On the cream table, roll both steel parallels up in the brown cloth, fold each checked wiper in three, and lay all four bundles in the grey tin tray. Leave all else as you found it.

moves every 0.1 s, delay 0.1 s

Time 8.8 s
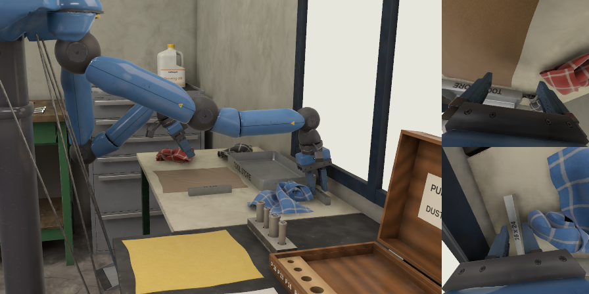C513 R576619603522597505405522479029e486555582 L472608682548587513474500597094e379604668

R500505500
R500505500
hold
hold
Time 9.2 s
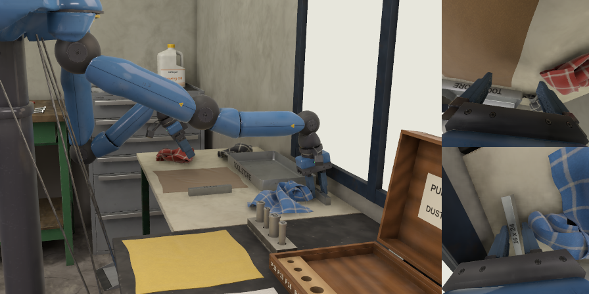C513 R576621603522597505405522479029e486554582 L472608682548587513474500597094e379604668

R499500500500500500471
hold
R500500500
hold
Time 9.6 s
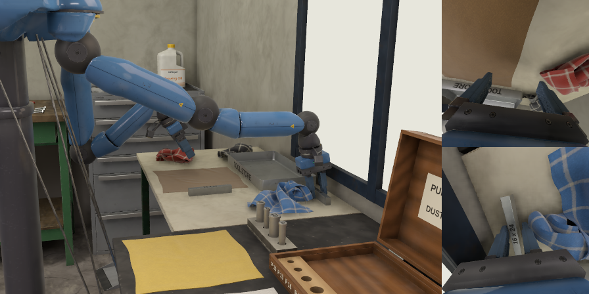C513 R576621603522597505405522479029e486554582 L472608682548587513474500597094e379604668

hold
hold
hold
hold
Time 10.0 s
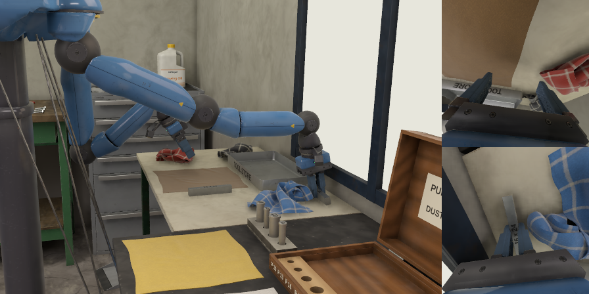C513 R576621603522597505405522479016e486554582 L472608682548587513474500597094e379604668

L500499500
R500496500e499498500 L500495500e499496500
R500490500e499491500 L500489500e499489500
R500481500e500483500 L499484500e499483500
R499473500e499482500 L499478500e500480500
